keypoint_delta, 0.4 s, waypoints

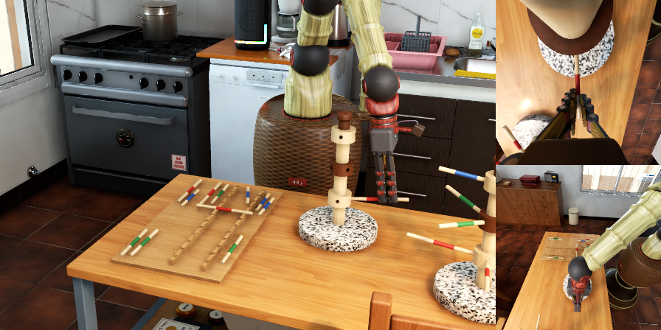R 345 663 1427, 14 99 -5, 34 0 94, 8. Base. Camera 795, 0 38 92, 100 0 0

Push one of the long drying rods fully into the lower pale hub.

R499500500493501488502501511 B500500500
